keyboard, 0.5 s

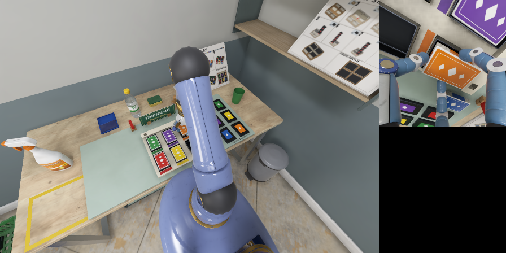R -28 722 509, 0 100 0, -47 -1 88, 56, tips 0 -32 145, 34 17 146, -34 17 146. Base. Camera 780, 0 81 59, 100 0 0

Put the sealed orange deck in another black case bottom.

> f5 thumb 0 -3 0 index 11 4 2 middle -11 3 2
